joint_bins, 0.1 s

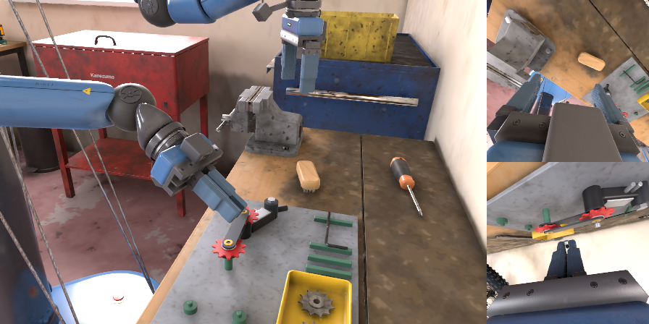R joints -12 -20 104 -52 -47 66, 464 -266 890, 74 -43 -52, 51 86 -1, 7. L joints -19 31 83 0 -113 35, 575 47 1002, 0 0 -100, 29 -96 0, 94. Torso joints 764. Base. Camera 491 -740 1202, -3 89 -45, 100 4 2

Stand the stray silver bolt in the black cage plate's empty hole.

136 134 134 156 113 94 13 128 128 128 128 128 128 255 128 128 128 128
